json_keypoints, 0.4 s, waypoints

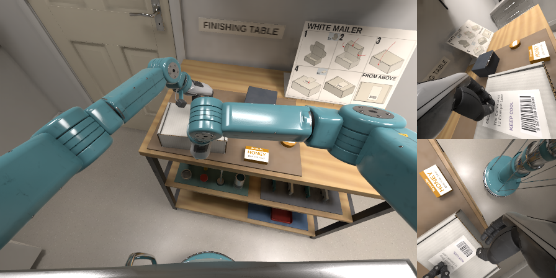R 474 19 937, 83 13 -53, -55 11 -83, 18, tips 15 30 124, 21 63 126, 4 64 126. L 616 7 902, 1 -1 -100, -52 85 -1, 0, tips 14 -41 123, 22 -49 125, 4 -49 125. Base. Camera 123 -2 1408, 58 -1 -81, -2 -100 0
{"right": {"points": [374.1, 2.9, 1001.0, 484.7, 17.0, 952.7, 463.8, 21.2, 921.1], "thumb": [15.0, 30.4, 124.2], "index": [21.0, 63.5, 125.5], "middle": [4.3, 63.6, 125.5]}, "left": {"points": [615.1, 8.1, 1022.4, 610.6, 16.0, 902.3, 621.0, -1.1, 902.4], "thumb": [13.9, -41.0, 122.8], "index": [22.2, -49.5, 125.1], "middle": [3.8, -49.4, 124.6]}, "base": [0.0, 0.0, 0.000]}

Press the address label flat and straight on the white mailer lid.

{"right": {"points": [324.5, -36.0, 1046.6, 435.0, -22.2, 998.0, 414.1, -18.0, 966.5], "thumb": [15.0, 30.4, 124.1], "index": [21.0, 63.4, 125.5], "middle": [4.4, 63.5, 125.4]}, "left": {"points": [588.6, 12.0, 1018.2, 583.7, 20.4, 898.1, 594.1, 3.3, 898.2], "thumb": [15.0, -43.0, 123.1], "index": [22.3, -49.4, 125.0], "middle": [3.8, -49.1, 124.6]}}
